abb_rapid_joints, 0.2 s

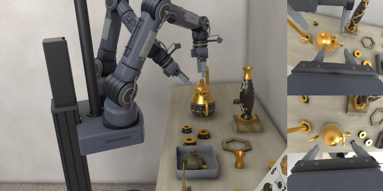R joints -26 33 -2 84 -22 75 50, 496 -91 224, -1 -6 -100, -30 -95 7, 110. L joints -57 31 -1 117 -78 36 100, 411 -111 203, 64 -20 -74, -29 -96 0, 60. Torso joints 502. Base. Camera -109 -1292 585, 24 92 -32, 95 -28 -10
T_ROB_R: MoveAbsJ [-26.4,33.3,-1.7,83.8,-21.9,74.6,50.5], vmax, fine, tool0;
T_ROB_R: g_MoveTo 110.0;
T_ROB_L: MoveAbsJ [-56.8,31.4,-0.8,117.3,-78.0,35.7,100.0], vmax, fine, tool0;
T_ROB_L: g_MoveTo 60.2;
Set_torso [502.3];
Set_base [0.0,0.0,0.0];

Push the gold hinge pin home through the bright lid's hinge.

Stop;
